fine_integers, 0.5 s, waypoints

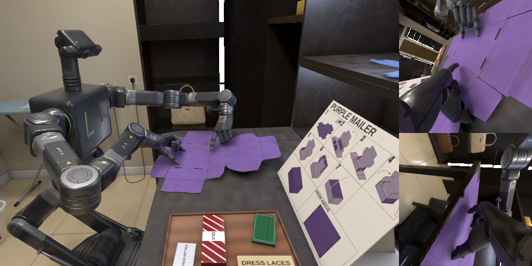R 447 -23 10, 79 -1 -61, -1 100 -2, 72, tips 15 -13 123, 12 105 123, 6 43 75, -10 40 66, -21 39 60. L 625 99 -1, 26 -18 -95, 40 91 -6, 61, tips 16 -17 106, 27 -143 97, 6 -44 74, -10 -40 66, -22 -39 59. Base. Camera 665 -903 484, -14 91 -39, 99 13 -4
44741,-2273,1001,-170,22329,-175,7189,1487,-1276,12268,1230,10480,12323,625,4346,7479,-1006,3981,6637,-2112,3871,5990,62515,9893,-110,5670,27875,-1780,6135,1599,-1730,10643,2654,-14341,9704,606,-4389,7444,-991,-3998,6573,-2176,-3938,5919,0,0,0

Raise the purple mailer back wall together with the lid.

44736,-2614,-968,-232,22694,-610,5761,2928,-277,12464,3021,9031,12713,627,4346,7471,-1013,3964,6601,-2070,3928,6035,61627,8713,2414,5608,27044,-2225,6202,1602,-1799,10729,2659,-14338,9708,607,-4380,7373,-1000,-4040,6618,-2112,-3938,5903,-19,-24,-1
